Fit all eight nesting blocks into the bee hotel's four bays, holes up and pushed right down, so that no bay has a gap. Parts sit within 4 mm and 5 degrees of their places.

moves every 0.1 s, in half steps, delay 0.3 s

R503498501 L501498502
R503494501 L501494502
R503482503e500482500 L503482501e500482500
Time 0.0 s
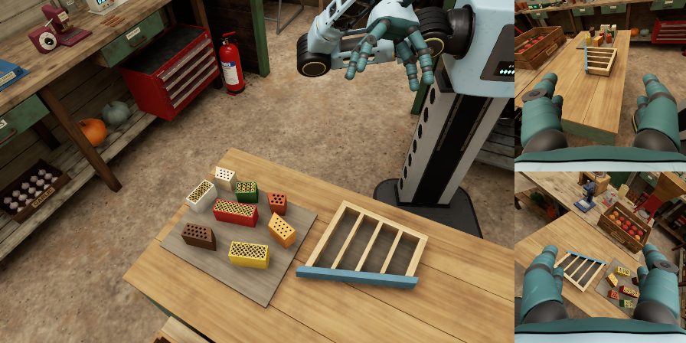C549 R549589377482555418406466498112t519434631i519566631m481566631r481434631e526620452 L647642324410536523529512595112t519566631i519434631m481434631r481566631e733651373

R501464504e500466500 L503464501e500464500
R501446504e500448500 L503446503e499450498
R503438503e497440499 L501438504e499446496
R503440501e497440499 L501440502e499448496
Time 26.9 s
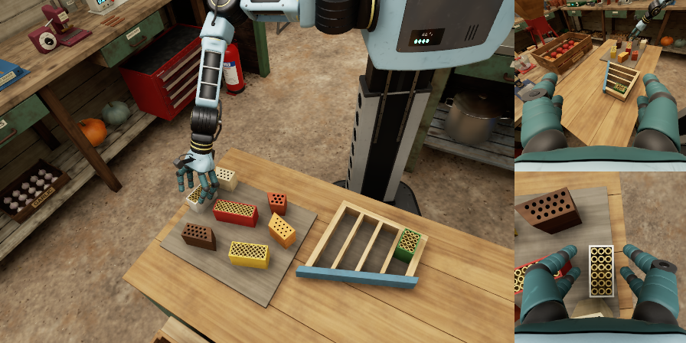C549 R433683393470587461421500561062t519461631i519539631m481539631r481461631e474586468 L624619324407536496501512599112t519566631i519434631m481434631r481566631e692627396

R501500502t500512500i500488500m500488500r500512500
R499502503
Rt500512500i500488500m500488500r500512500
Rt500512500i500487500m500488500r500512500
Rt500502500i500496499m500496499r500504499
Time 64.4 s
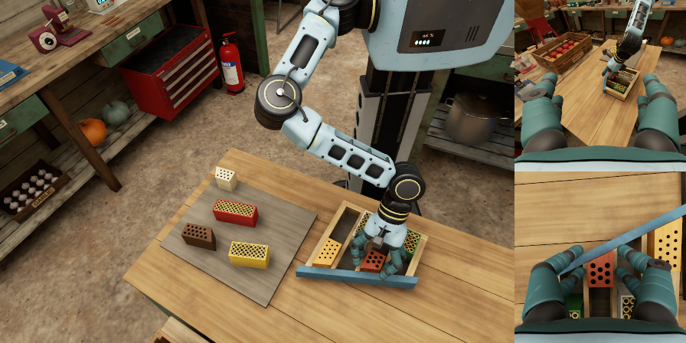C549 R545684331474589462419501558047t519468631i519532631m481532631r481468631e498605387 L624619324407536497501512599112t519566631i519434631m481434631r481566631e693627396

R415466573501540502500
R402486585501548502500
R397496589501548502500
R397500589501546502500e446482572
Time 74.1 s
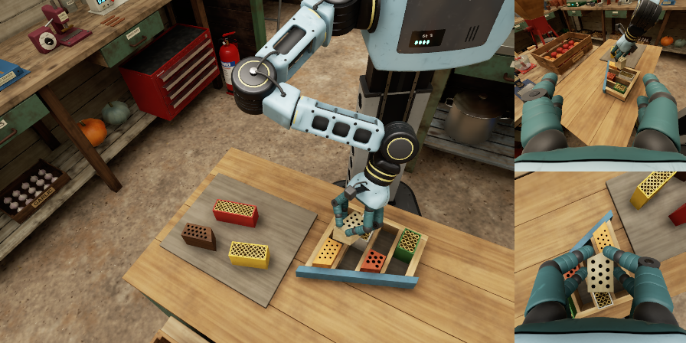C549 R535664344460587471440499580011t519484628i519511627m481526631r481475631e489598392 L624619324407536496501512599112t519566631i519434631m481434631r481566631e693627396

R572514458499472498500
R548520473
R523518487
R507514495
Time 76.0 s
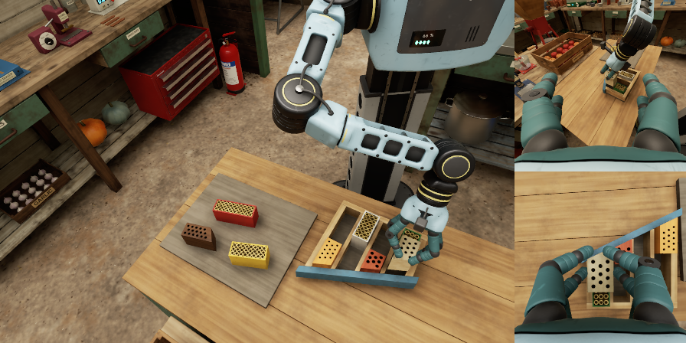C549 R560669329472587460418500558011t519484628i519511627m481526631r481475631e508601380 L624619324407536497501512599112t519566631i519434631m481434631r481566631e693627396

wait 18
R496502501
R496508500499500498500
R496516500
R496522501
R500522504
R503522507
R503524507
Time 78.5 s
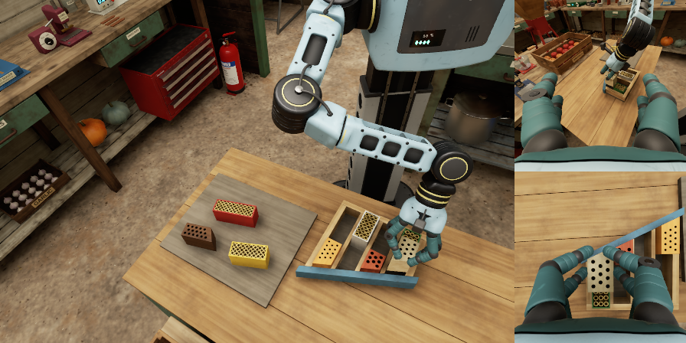C549 R560670329472587460418500558011t519484628i519511627m481526631r481475631e507602381 L624619324407536496501512599112t519566631i519434631m481434631r481566631e693627396

R502528506
R499532503
R498532501
R498524501
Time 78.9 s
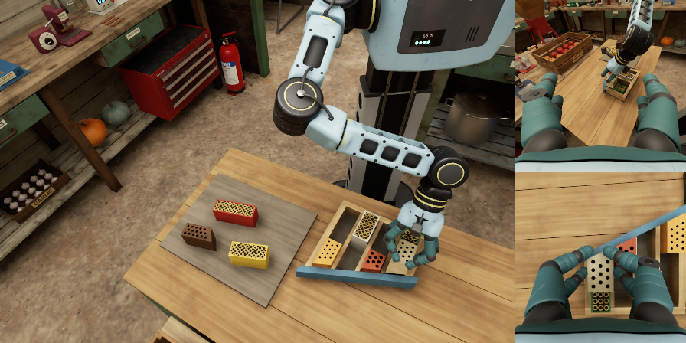C549 R560675329472587460418500558011t519484628i519511627m481526631r481475631e508604381 L624619324407536496501512599112t519566631i519434631m481434631r481566631e693627396

R499512503
hold
hold
hold
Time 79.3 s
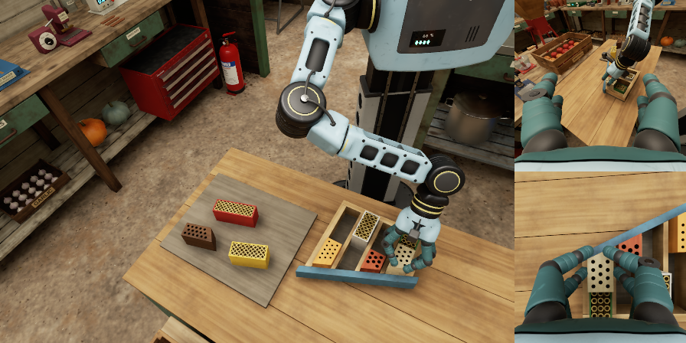C549 R560680329472587460418500558011t519484628i519511627m481526631r481475631e509607381 L624619324407536496501512599112t519566631i519434631m481434631r481566631e693627396

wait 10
Ri500501500m500486496r500514496
Rt500495501i500507502m500492498r500508498
Rt500489503i500515504m500501500r500499500
Rt500486502i500518503m500505500r500495500
Ri500514502r500495500
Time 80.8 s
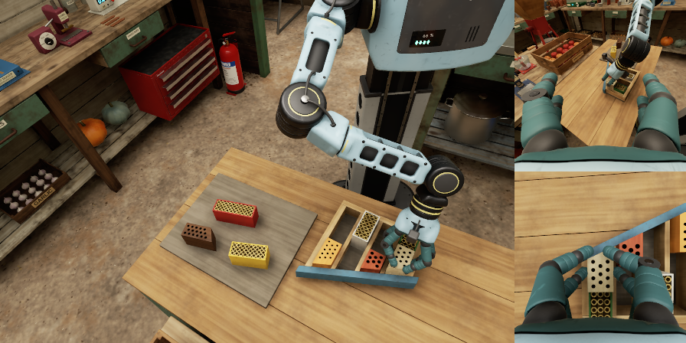C549 R560681329472587460418500558011t519484628i519511627m481526631r481475631e509607381 L624619324407536496501512599112t519566631i519434631m481434631r481566631e693627396

Rm500504500r500495500
Rm500502500r500498500
hold
hold
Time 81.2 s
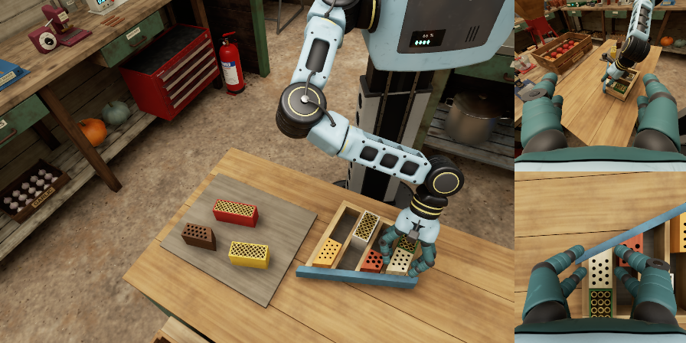C549 R560681329472587460418500558040t519471631i519527630m481529631r481471631e509607381 L624619324407536496501512599112t519566631i519434631m481434631r481566631e693627396

hold
R498496501t500509500i500491500m500491500r500509500
Rt500511500i500489500m500488500r500512500
R499494503t500511500i500489500m500488500r500512500
Rt500501500i500499500m500498500r500502500
Rt500504499i500493498m500493498r500507498
R498500501t500501500i500499500m500499500r500502500
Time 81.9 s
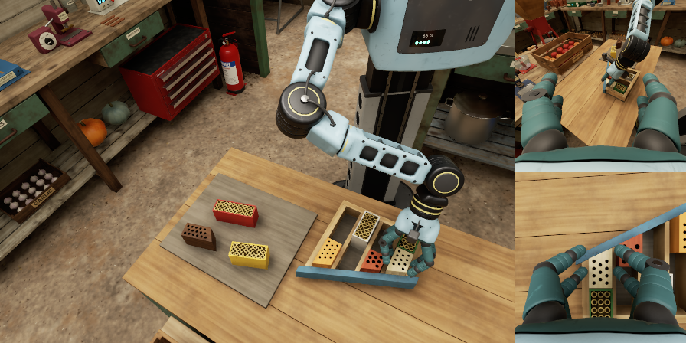C549 R560681329472587460418500558038t519473631i519527631m481528631r481472631e509607381 L624619324407536496501512599112t519566631i519434631m481434631r481566631e693627396

Rt500505499i500493498m500492498r500508498
R501502502t500508498i500489497m500488496r500512496
R501504502t500500501i500500501m500499500r500501500
R499506503t500503499i500496499m500496499r500504499
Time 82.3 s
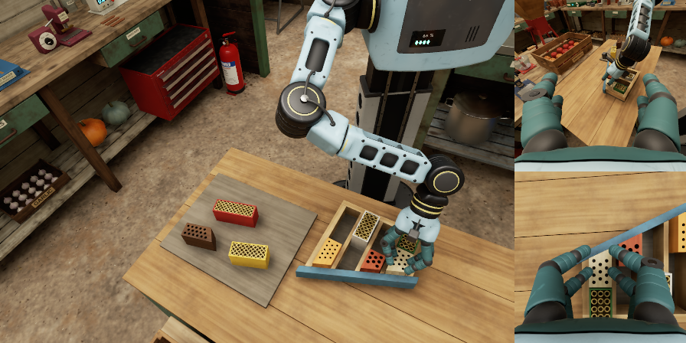C549 R560680329472587460418500558021t519481630i519518630m481518630r481482630e509607381 L624619324407536496501512599112t519566631i519434631m481434631r481566631e693627396

R499506503t500498501i500503502m500503502r500497502
R499506503t500504499i500495499m500495499r500505499
Rt500500501i500501501m500501501r500499501
Rt500504499i500494498m500495499r500505499
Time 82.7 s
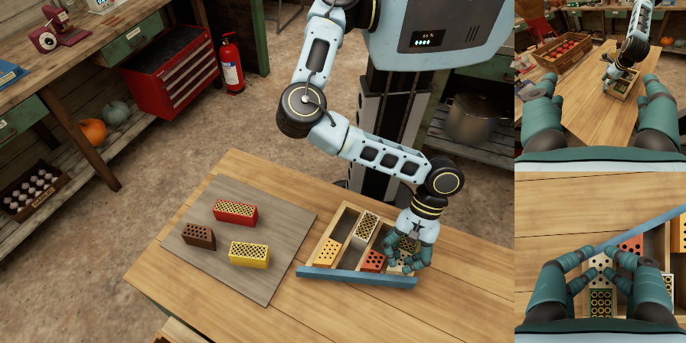C549 R560681329472587460418500558013t519484630i519514629m481513629r481488629e509607381 L624619324407536496501512599112t519566631i519434631m481434631r481566631e693627396

Rt500498501i500504501m500506502r500494502
Ri500504502m500507503r500493503
Rm500508503r500491503
R499500503t500493501i500509501m500515503r500484503
R497486503t500482500i500519500m500529501r500470501
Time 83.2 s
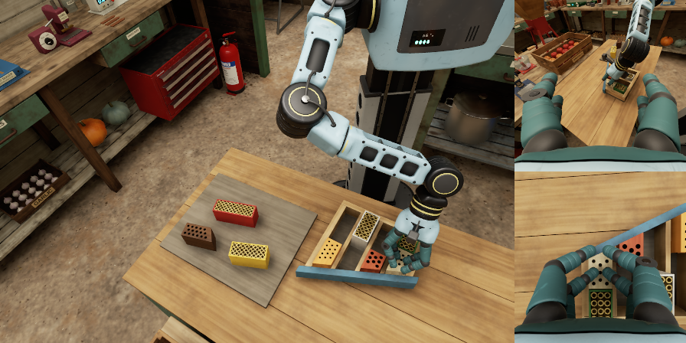C549 R560682329472587460418500558008t519487630i519511629m481511629r481490629e510607381 L624619325407536496501512599112t519566631i519434631m481434631r481566631e693627396

R491470504500502500500t500477500i500523500m500538499r500462499
R466450507500512500500m500526499r500474498
R434444512499524503500m500508499r500493499
R401458521499536503500t500497500m500496500r500504500
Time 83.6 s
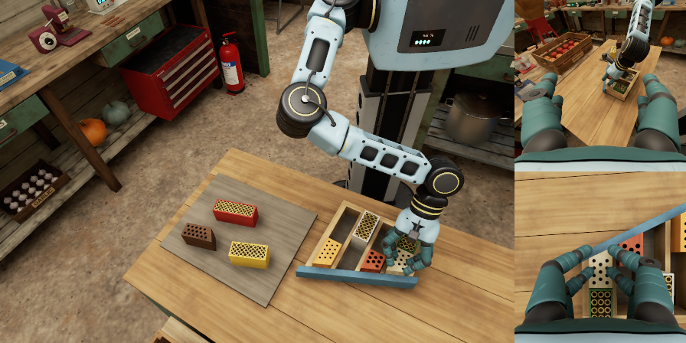C549 R560681329472588460418500558026t519479631i519521631m481522631r481477632e509607381 L624619325407536496501512599112t519566631i519434631m481434631r481566631e693627396

R381476524498544501500r500507501
R369492527500548500500m500495500e435482542
R364498526501548502500
R366500526501548502500
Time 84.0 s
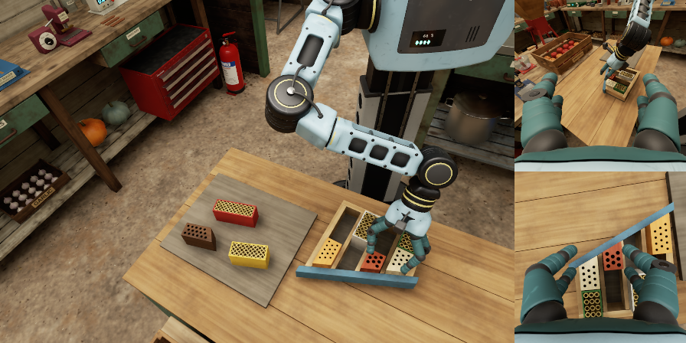C549 R550672331467587463426500567061t519461631i519538631m481544631r481456630e502603384 L624619324407536497501512599112t519566631i519434631m481434631r481566631e693627396

R367500527501550502500
R367498527501550502500
R367498527501550502500
R367498527499548503500
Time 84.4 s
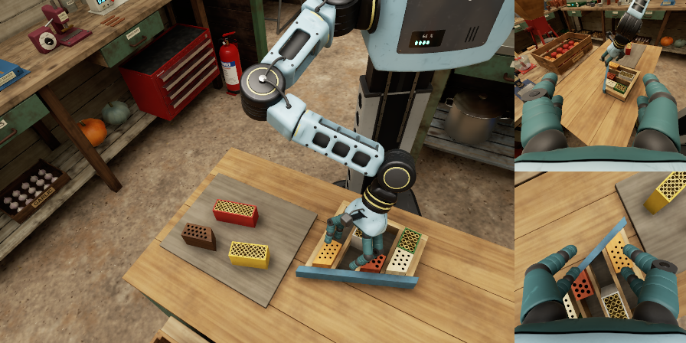C549 R526672335458587474448501586061t519461631i519539631m481539631r481460631e490600392 L624619324407536497501512599112t519566631i519434631m481434631r481566631e693627396

R368500529499548503500
R367498527499548503500
R367500527501550502500
R375508526501548502500
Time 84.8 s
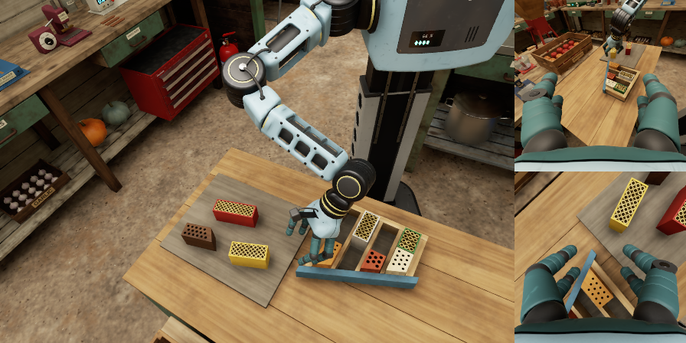C549 R502672340452587488477500597062t519461631i519539631m481539631r481461631e482598401 L624619325407536496501512599112t519566631i519434631m481434631r481566631e693627396

R390516525501546502500
R423526517501530502500
R455532511
R483526506499504503500e505502492
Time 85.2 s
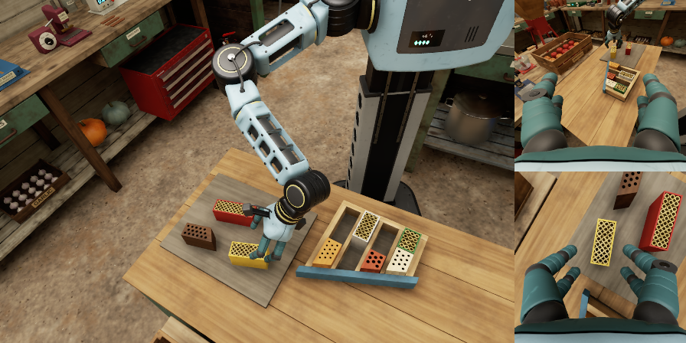C549 R478672344450587503507500600062t519461631i519539631m481539631r481461631e477597408 L624619325407536496501512599112t519566631i519434631m481434631r481566631e693627396

R495512504
R501502502498500501500
hold
hold
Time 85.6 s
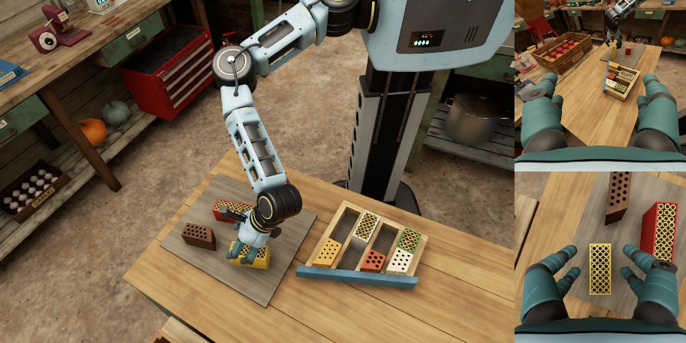C549 R468677346451586511520499598062t519461631i519539631m481539631r481461631e477598408 L624619324407536496501512599112t519566631i519434631m481434631r481566631e693627396

hold
hold
R503498501
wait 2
R504514500
R504528500
R504534500
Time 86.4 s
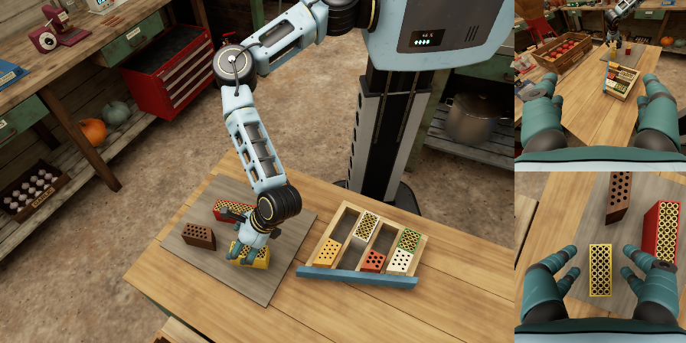C549 R468678346450586510520500598062t519461631i519539631m481539631r481461631e477598408 L624619324407536496501512599112t519566631i519434631m481434631r481566631e693627396

R503528501
R501518504500500500500
R501508504
hold
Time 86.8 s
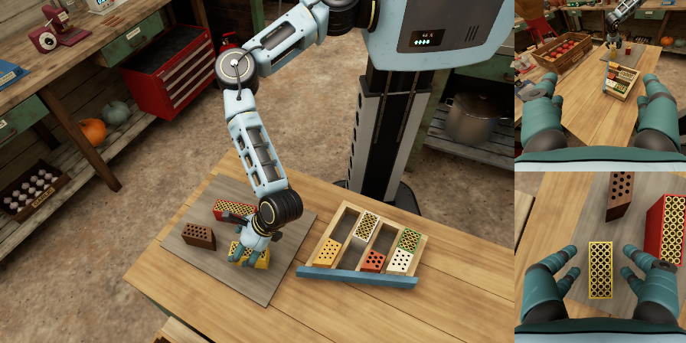C549 R468682346451586510520500598062t519461631i519539631m481539631r481461631e479599407 L624619324407536496501512599112t519566631i519434631m481434631r481566631e693627396

hold
R501500502t500506500i500494500m500494500r500506500
R501500504t500512500i500488500m500488500r500512500
Rt500512500i500488500m500488500r500512500
R500500504t500512500i500488500m500488500r500512500
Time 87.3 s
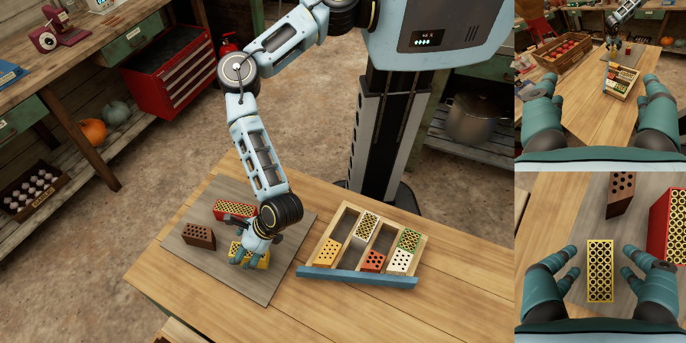C549 R468684346451586510520500598062t519461631i519539631m481539631r481461631e479600406 L624619325407536496501512599112t519566631i519434631m481434631r481566631e693627396

Rt500510500i500489500m500488500r500512500
R501500502t500503499i500495499m500496499r500505499
Rt500504498i500492497m500491498r500510497
Rt500506497i500488495m500485495r500516494
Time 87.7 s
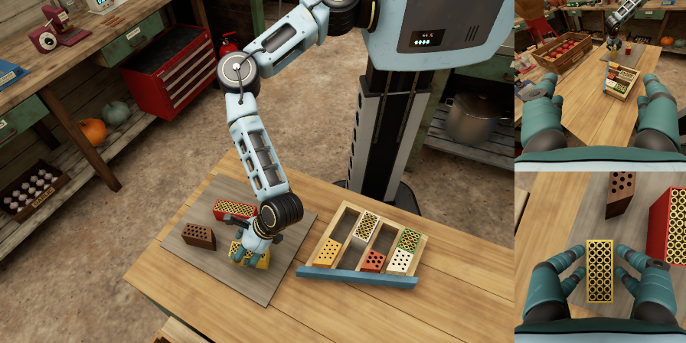C549 R468685346451586510520500598038t519473631i519527631m481528631r481472631e479600406 L624619324407536496501512599112t519566631i519434631m481434631r481566631e693627396

Rt500507498i500488496m500484496r500517495
Rm500484495r500516495
Ri500497499
hold
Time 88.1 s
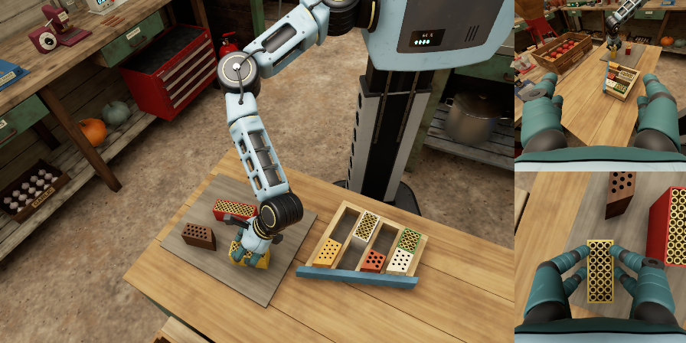C549 R468685346451586510520500598021t519480629i519518629m481526631r481474631e479600406 L624619325407536496501512599112t519566631i519434631m481434631r481566631e693627396

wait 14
R501482502
R501464502
R503434501
R507414502
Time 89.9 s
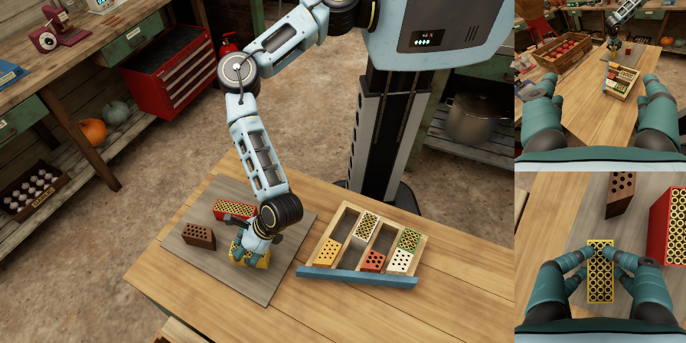C549 R468685346451586510520500598009t519485628i519510627m481526631r481475631e479600406 L624619324407536496501512599112t519566631i519434631m481434631r481566631e693627396

R533406502500490500500
R563416502502476499500
R594444500502464499500
R614472501501456502500
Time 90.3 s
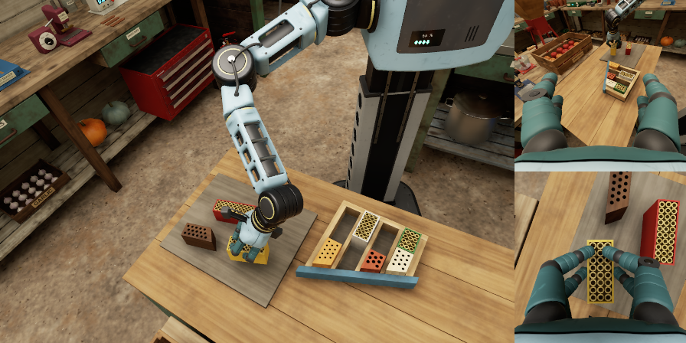C549 R469675346451586510520501598009t519485628i519510627m481526631r481475631e477597409 L624619324407536497501512599112t519566631i519434631m481434631r481566631e693627396

R627492501501452502500
R629498502502450499500
R629500502501450497500
R629500502501450497500e525506458
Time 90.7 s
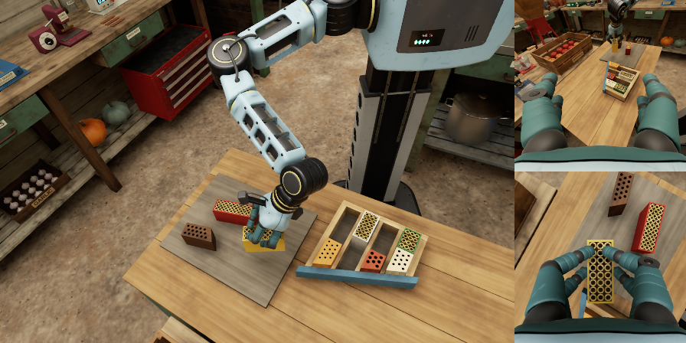C549 R482664346449586500502500600009t519485628i519510627m481526631r481475631e476594410 L624619325407536497501512599112t519566631i519434631m481434631r481566631e693627396

R629500500500452500500
R627500501500452500500
R627498501499452498500
R627500503501452497500
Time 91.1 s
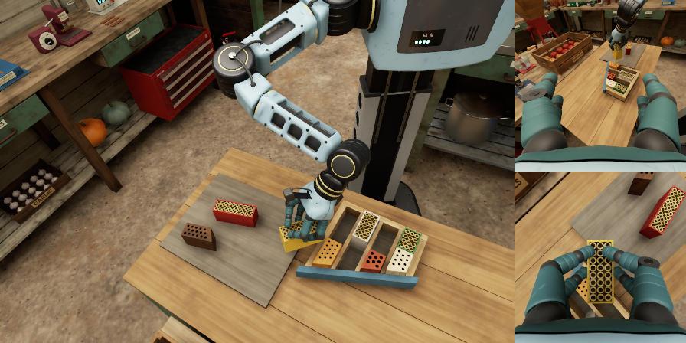C549 R502664346451586487475500597009t519485628i519510627m481526631r481475631e479596405 L624619324407536497501512599112t519566631i519434631m481434631r481566631e693627396

R625498501499452498500
R625500501500452500500
R616502501500452500500
R604508503501454497500e549506460
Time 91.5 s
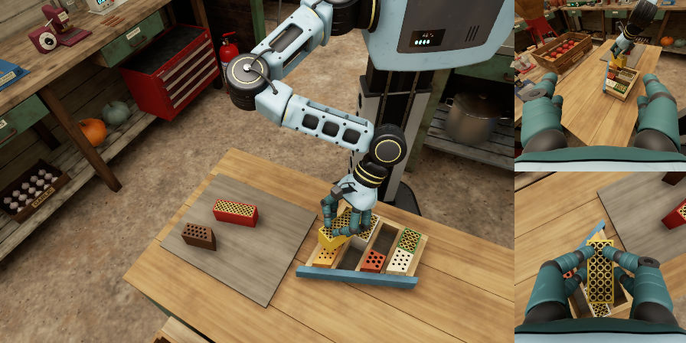C549 R528664346458586472444500583009t519485628i519510627m481526631r481475631e486598396 L624619324407536497501512599112t519566631i519434631m481434631r481566631e693627396

R576514503499468498500
R548520503499484498500
R524520501
R510516503
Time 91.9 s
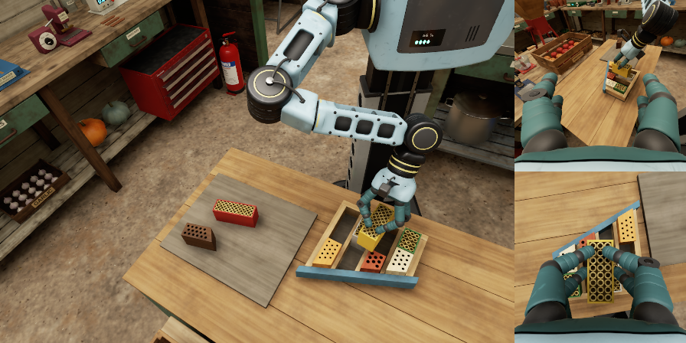C549 R550665346468586461422499563009t519485628i519510627m481526631r481475631e496600387 L624619324407536496501512599112t519566631i519434631m481434631r481566631e693627396

R501508502
R499504503
hold
hold
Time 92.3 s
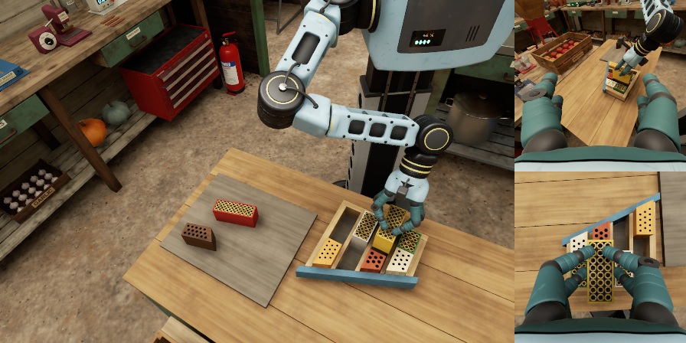C549 R556668346471586459418500558009t519485628i519510627m481526631r481475631e500602385 L624619324407536496501512599112t519566631i519434631m481434631r481566631e693627396

hold
hold
hold
R497498503
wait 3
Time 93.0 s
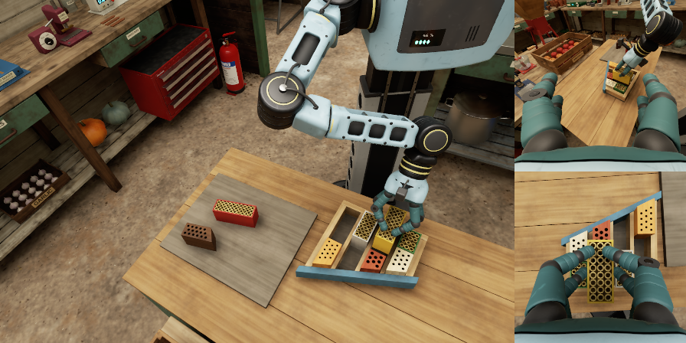C549 R556669346471586459418500558009t519485628i519510627m481526631r481475631e500602385 L624619324407536496501512599112t519566631i519434631m481434631r481566631e693627396

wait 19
R499506503500498500500
R499512503
R499520503
R499522503
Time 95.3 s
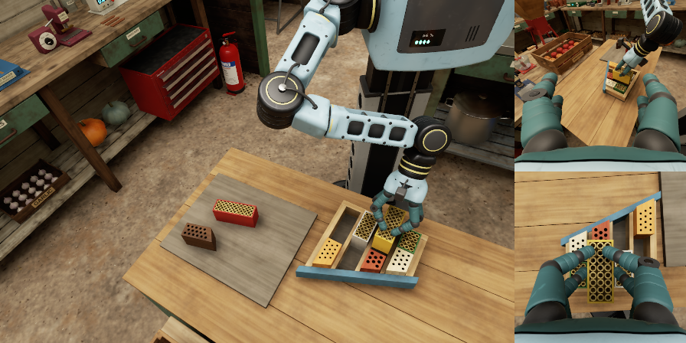C549 R556669346471586459418500558009t519485628i519510627m481526631r481475631e500602385 L624619324407536496501512599112t519566631i519434631m481434631r481566631e693627396

R498524501
R497524499
R497524499
R498526501
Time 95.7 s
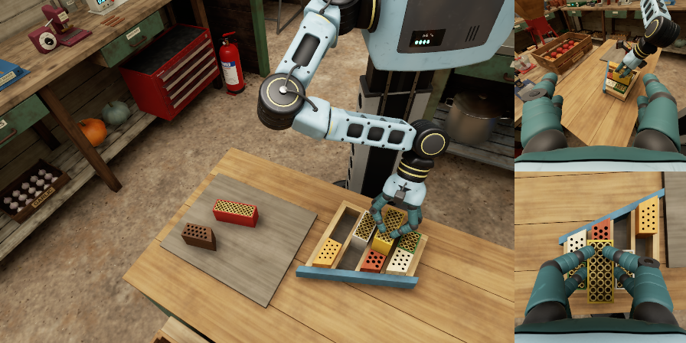C549 R556672346471586459418500557009t519485628i519510627m481526631r481475631e500604385 L624619324407536496501512599112t519566631i519434631m481434631r481566631e693627396

R499528503500500500500
R500528504
R500522504
hold
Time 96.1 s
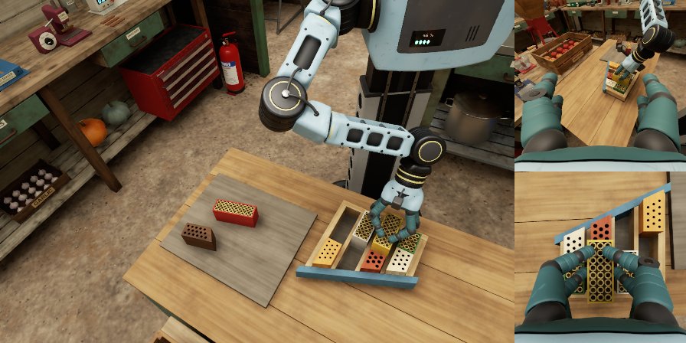C549 R556677345471586459418500557009t519485628i519510627m481526631r481475631e501606385 L624619324407536496501512599112t519566631i519434631m481434631r481566631e693627396

hold
hold
R501498502
hold
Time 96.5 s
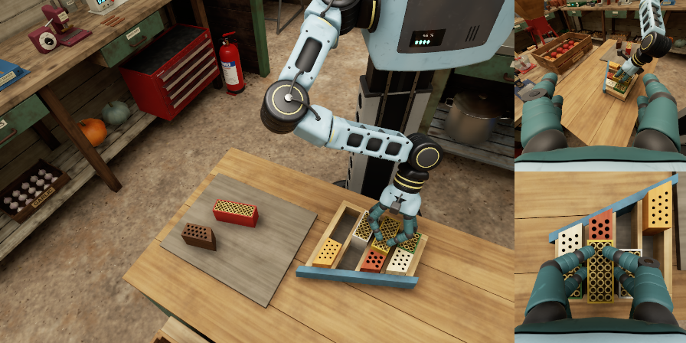C549 R556681346471586459418500557009t519485628i519510627m481526631r481475631e502607386 L624619324407536496501512599112t519566631i519434631m481434631r481566631e693627396

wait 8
Rt500499500i500501501m500485496r500515496
Rt500494501i500507502m500492498r500508498
Rt500488503i500516504m500501500r500499500
Rt500486503i500519504m500505500r500495500
Rr500495500
Rm500504500r500495500
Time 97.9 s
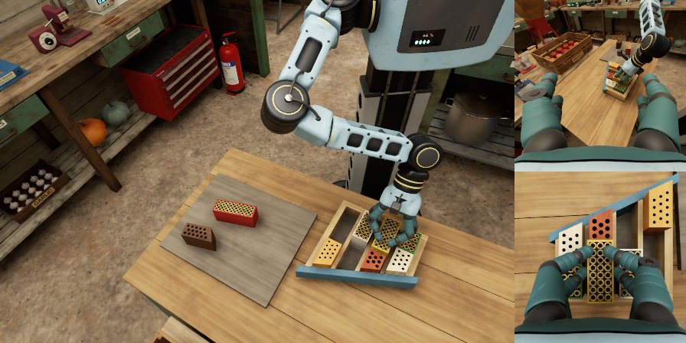C549 R556681345471586459418500557015t519482629i519513628m481526631r481474631e502607386 L624619324407536496501512599112t519566631i519434631m481434631r481566631e693627396

Rt500498500m500502500r500498500
hold
hold
hold
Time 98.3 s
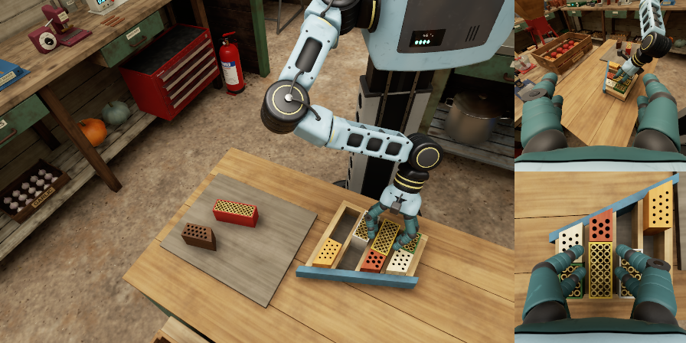C549 R556681346471586459418500557044t519470631i519530631m481531631r481469631e502607386 L624619324407536496501512599112t519566631i519434631m481434631r481566631e693627396

Rt500510500i500490500m500491500r500509500
R499496503t500512500i500488500m500488500r500512500
Rt500512500i500488500m500488500r500512500
R498496501t500506500i500494500m500494500r500505500
Rt500504500i500496500m500496500r500505500
Rt500503499i500496499r500503499
R501500502t500506498i500491497m500492498r500509498
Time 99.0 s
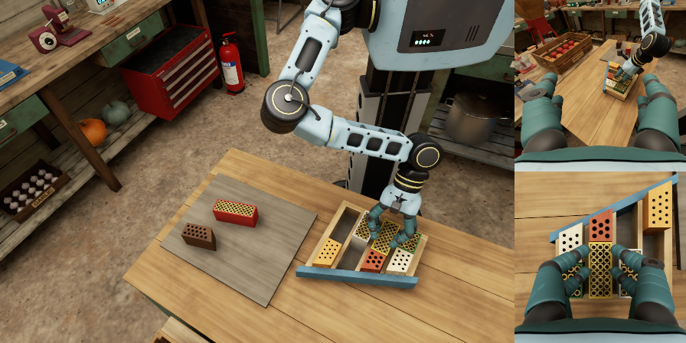C549 R556681346471586459418500557024t519480631i519520631m481521631r481479631e501607386 L624619324407536496501512599112t519566631i519434631m481434631r481566631e693627396

R501502502t500502499i500497499m500498499r500503499
R499504503t500499501i500501501m500499501r500500501
R499506503t500497501r500498501
R499506503i500503501m500501501
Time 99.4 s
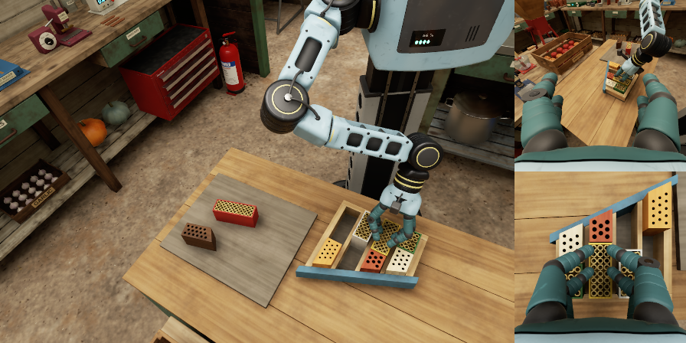C549 R556680345471586459418500557014t519485631i519515631m481517631r481483630e501607386 L624619324407536496501512599112t519566631i519434631m481434631r481566631e693627396

R501506502
hold
hold
R499490503t500494500i500506500m500507501r500492501
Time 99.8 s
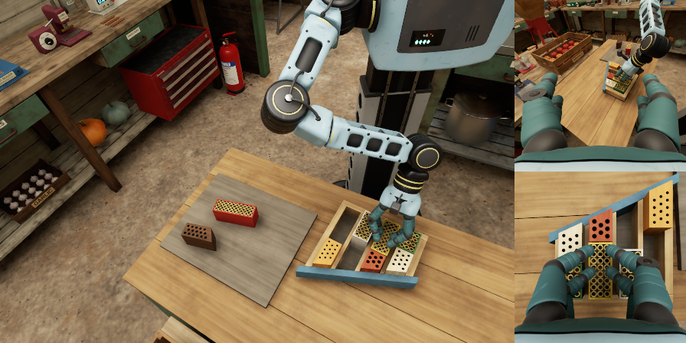C549 R556681345471586459418500557015t519484631i519515631m481516631r481485631e502608386 L624619325407536496501512599112t519566631i519434631m481434631r481566631e693627396

R493474503t500482500i500518500m500522500r500477500
R470454505501506497500t500478500i500522500m500528500r500471500
R440446510505514496500m500519500r500481500
R409458514508528493500m500508500r500492500
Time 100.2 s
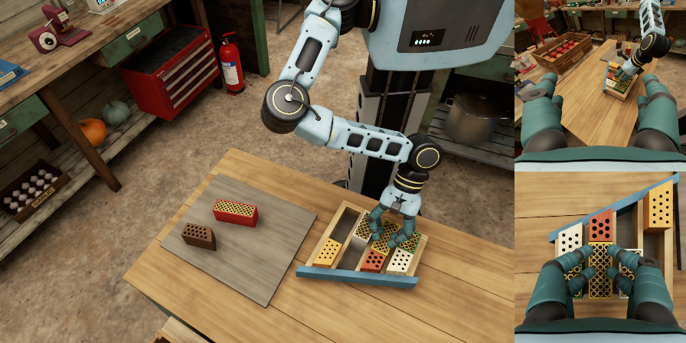C549 R556681345471587459418500557021t519481631i519518631m481518631r481482631e502608386 L624619324407536497501512599112t519566631i519434631m481434631r481566631e693627396

R387474513511538489500m500501500
R377490515511542489500r500501500
R373498516511540489500
R374500518510538488500
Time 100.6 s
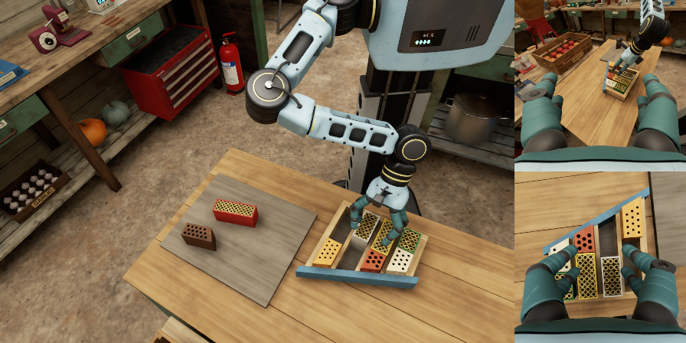C549 R544673347470589465424500565060t519462631i519538631m481540631r481460631e493603390 L624619325407536497501512599112t519566631i519434631m481434631r481566631e693627396

R374500518508538488500
R374500518508538488500
R372500519508540486500
R374500518508540486500
